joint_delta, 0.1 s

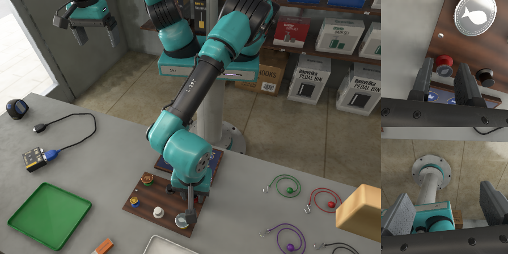R joints -13 11 114 -22 62 25, 494 -270 316, 0 0 -100, 0 -100 0, 94. L joints -16 69 58 -22 61 27, 795 56 38, -1 0 -100, -1 -100 0, 33. Camera 1085 135 641, -65 -16 -74, -19 98 -5

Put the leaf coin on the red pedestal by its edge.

L498495499501505499500
